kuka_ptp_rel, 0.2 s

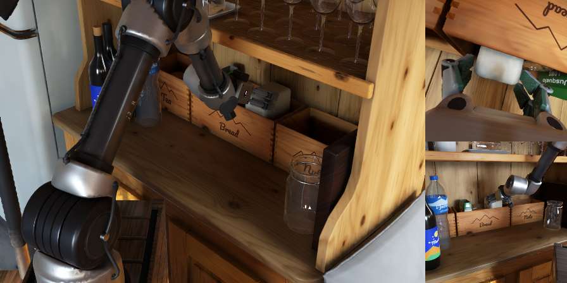R joints -62 38 110 -151 31 162, 620 594 171, 61 62 -48, -72 70 -1, 90. Camera 509 -822 868, -1 86 -51, 100 1 0

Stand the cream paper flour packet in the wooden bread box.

PTP_REL {A1 -0.51, A2 -1.40, A3 1.75, A4 1.19, A5 0.59, A6 -0.43}
